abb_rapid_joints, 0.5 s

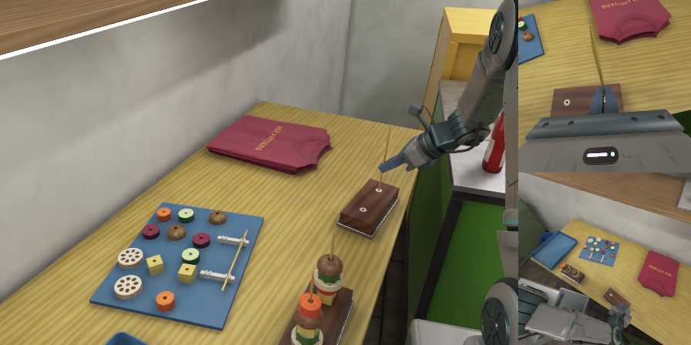R joints 84 38 -8 104 75 48 55, 210 -568 117, 66 -26 -71, -37 -93 -1, 3. Torso joints 499. Base. Camera 312 374 657, 20 -82 -53, -97 -23 0
MoveAbsJ [83.6,38.2,-8.1,103.7,74.6,48.2,54.6], vmax, fine, tool0;
g_MoveTo 3.1;
Set_torso [499.3];
Set_base [0.0,0.0,0.0];

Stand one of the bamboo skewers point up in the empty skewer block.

MoveAbsJ [84.3,40.9,-7.2,104.0,77.1,47.2,50.8], vmax, fine, tool0;
g_MoveTo 0.0;
Set_base [-0.3,0.0,0.0];
